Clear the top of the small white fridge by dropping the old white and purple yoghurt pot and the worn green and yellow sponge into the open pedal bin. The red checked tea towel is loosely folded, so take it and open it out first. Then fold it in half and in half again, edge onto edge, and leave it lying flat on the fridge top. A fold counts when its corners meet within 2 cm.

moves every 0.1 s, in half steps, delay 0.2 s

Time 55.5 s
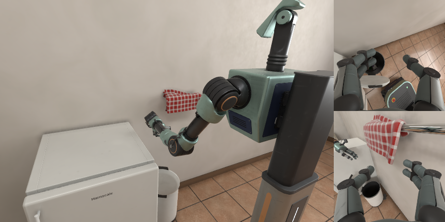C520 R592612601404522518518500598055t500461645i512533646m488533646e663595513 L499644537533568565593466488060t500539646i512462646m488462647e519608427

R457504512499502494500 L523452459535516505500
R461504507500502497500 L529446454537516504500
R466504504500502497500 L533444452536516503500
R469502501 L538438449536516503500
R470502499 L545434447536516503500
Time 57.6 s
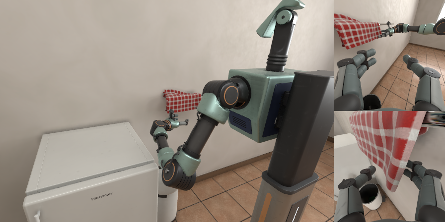C520 R568616605406527519520500598062t500460646i512539647m488539647e645589518 L525604505558508581581500442060t500539646i512462646m488462647e514606381

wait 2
Rt500505500i500495500m500495500
hold
Rt500505500i500495500m500495500
Rt500505500i500495500m500495500
Rt500505500i500495500m500495500
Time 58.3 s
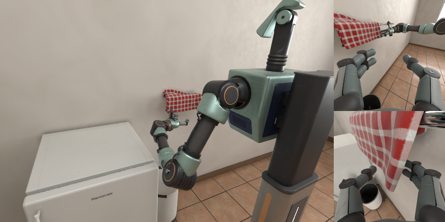C520 R568616606406527519520500598054t500464646i512535647m488535647e645589518 L526604505558508581581500442060t500539646i512462646m488462647e515606382

Rt500505500i500495500m500495500
Rt500505500i500495500m500495500
Rt500505500i500495500m500495500
Rt500505500i500495500m500495500
Rt500506500i500495500m500495500
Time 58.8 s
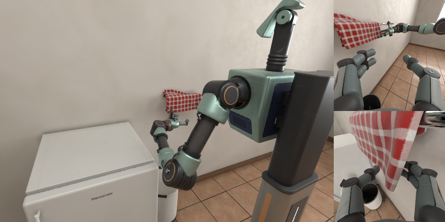C520 R568616606406527519520500598041t500471646i512529647m488529647e645589518 L526604505558508581581500442060t500539646i512462646m488462647e515606382

Rt500505500i500495500m500495500
Rt500506500i500495500m500495500
Rt500506500i500495500m500495500
Rt500505500i500495500m500495500
Rt500505500i500495500m500495500
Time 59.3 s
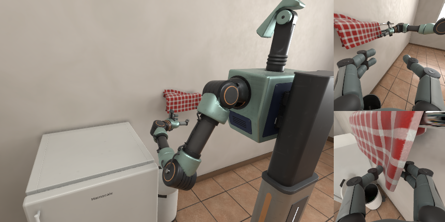C520 R568616606406527519520500598026t500479646i512522647m488522647e645589518 L526604505558508581581500442060t500539646i512462646m488462647e515606382

Rt500505500i500495500m500495500
Rt500505500i500495500m500495500
Rt500505500i500495500m500495500
Rt500505500i500495500m500495500
Rt500505500i500495500m500495500
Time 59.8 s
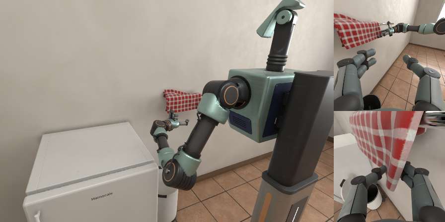C520 R568616606406527519520500598011t500487646i512515647m488515647e645589518 L526604505558508581581500442060t500539646i512462646m488462647e515606382

Rt500505500i500495500m500495500
Rt500506500i500495500m500495500
Rt500506500i500494500m500494500
Rt500507499i500493499m500493499
Rt500503498i500492499m500492499
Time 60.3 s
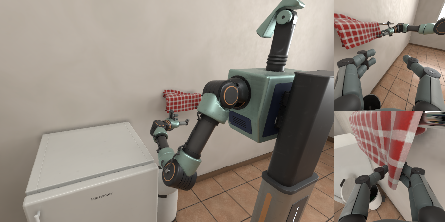C520 R568616606406527519520500598001t500492647i512510648m488510647e645589518 L526604505558508581581500442060t500539646i512462646m488462647e515606382

Ri500496498m500494498
Rt500518491i500487494m500487494
Rt500531483i500479488m500479488
Rt500539474i500471483m500472483
Rt500536476m500473484
Ri500473484
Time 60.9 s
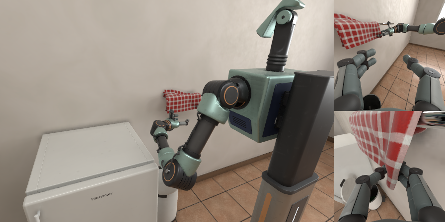C520 R568616606406527519520500598000t500493647i512507647m488507647e645589518 L526604505558508581581500442060t500539646i512462646m488462647e515606382

hold
hold
R511480480
R522464463502500504500
R528454453502500507500
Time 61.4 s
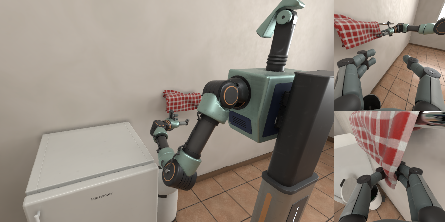C520 R568615605406527519520500598000t500494646i512507647m488507647e646591517 L525604505558508581581500442060t500539646i512462646m488462647e515606382

R526448452501500508500
R520438452501498508500
R516428451501496508500
R507414457501496511500
R499404463501496511500
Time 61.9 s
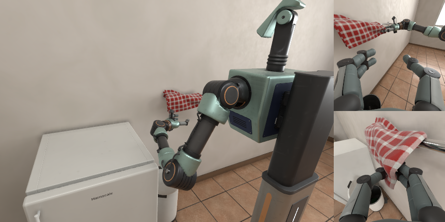C520 R574602594404522519520500598000t500494646i512507647m488507647e658600508 L526604505558508581581500442060t500539646i512462646m488462647e515606382

R492392468503494512500
R490388471503494512500
R488388473503494512500
R488388470503494512500
R489388468500492513500
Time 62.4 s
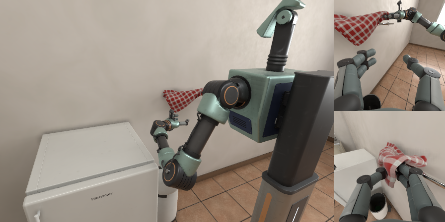C520 R573575585402512516516500599000t500494646i512507647m488507647e660599509 L525604505558508581581500442060t500539646i512462646m488462647e515606382

R489388466500492513500
R491392457502492514500
R493402448503492512500
R497410436503492512500
R502412427503490515500i500471483
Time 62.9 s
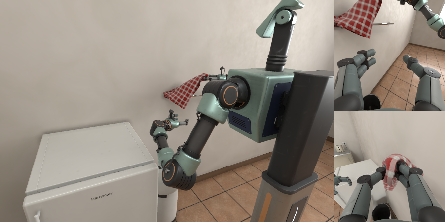C520 R568548576400502510510501600000t500495646i512508648m488507647e656594514 L525604506558508581581500442060t500539646i512462646m488462647e515606381

R507416418503488515500
R509418412503488515500 L506494492
R509424409503488515500
R510418405503488518500
R516410400505488519500t500530478m500467482
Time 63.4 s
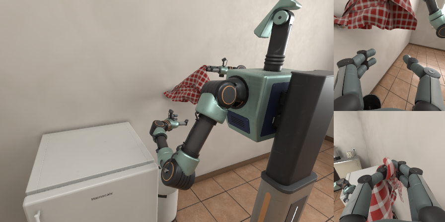C520 R565532561400495502502502600000t500498645i512510649m488510648e652595514 L524605506558509581581499442060t500539646i512462646m488462647e514606381

R523408398506486518500i500466481m500462480
R520422411506488515500
R504466454501494508500m500466481
R489488491 L493504512
R488500506 L491504511
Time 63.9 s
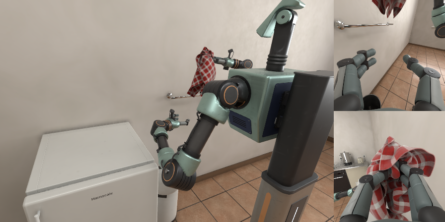C520 R567514539401484494494500600000t500501644i512512649m488512649e647594514 L527603503558508581581501442060t500539646i512462646m488462647e515606381

R497500503502498501500 L497500503
R505496494
hold
R507496495
hold
